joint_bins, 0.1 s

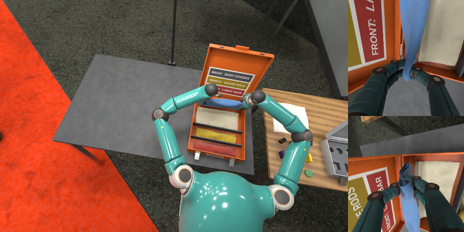R joints 129 52 -69 87 82 -93 -117, 632 -77 158, 40 0 -92, -92 -1 -40, 0, tips 0 -10 146, 12 4 147, -12 5 146. L joints 122 64 -62 95 -99 94 -121, 626 165 157, 41 0 -91, -91 -2 -41, 0, tips 0 11 146, 12 -5 148, -12 -6 147. Torso joints 316. Base. Camera -53 285 1124, 46 5 -89, 19 -98 5

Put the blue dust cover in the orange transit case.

127 126 127 124 127 130 125 0 128 128 128 128 128 128 128 128 128 127 126 127 124 126 126 125 0 128 128 128 128 128 128 128 128 128 128 128 128 128
